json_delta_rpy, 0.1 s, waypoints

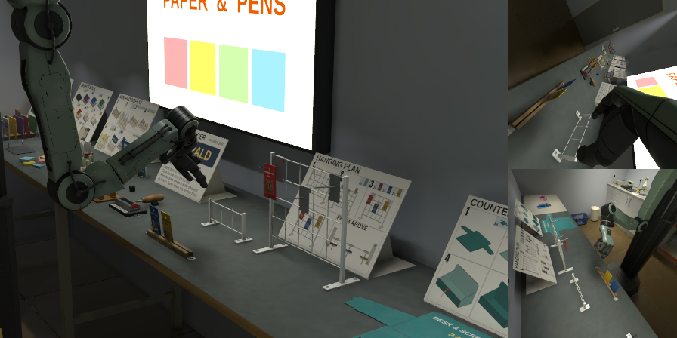R 558 65 231, 54 -5 -84, 9 100 0, 41, tips 20 14 149, 20 97 150, 7 52 89, -13 49 79. Base. Camera -641 -1647 796, 62 74 -25, 77 -64 1

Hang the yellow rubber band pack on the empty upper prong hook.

{"arm": {"position": {"x": -27.1, "y": 61.4, "z": -30.0}, "rotation": {"roll": -0.2, "pitch": -2.8, "yaw": 0.6}, "thumb": {"thumb_x": -0.1, "thumb_y": -0.5, "thumb_z": 0.0}, "index": {"index_x": 0.0, "index_y": 0.2, "index_z": 0.0}, "middle": {"middle_x": 0.0, "middle_y": 0.0, "middle_z": 0.1}, "ring": {"ring_x": 0.0, "ring_y": 0.0, "ring_z": 0.1}}, "base": {"forward": -0.7, "left": 0.0, "turn_left": 0.0}}
